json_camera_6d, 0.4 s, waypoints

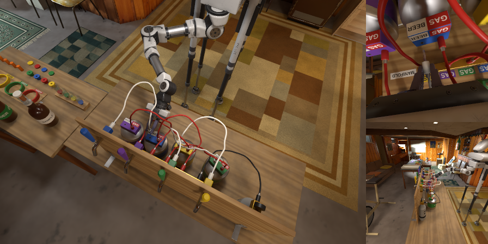R -163 39 891, -41 90 14, 89 43 -16, 16. Base. Camera 1085, 5 -47 -88
{"arm": {"position": [-0.163, 0.039, 0.891], "rotation": [0.199, -0.059, 0.978, 0.890, 0.429, -0.155], "gripper": 0.016}, "base": [0.000, 0.000, 0.000]}

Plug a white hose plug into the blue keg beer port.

{"arm": {"position": [-0.168, 0.047, 0.888], "rotation": [0.200, -0.057, 0.978, 0.890, 0.429, -0.157], "gripper": 0.000}, "base": [0.001, 0.000, 0.000]}
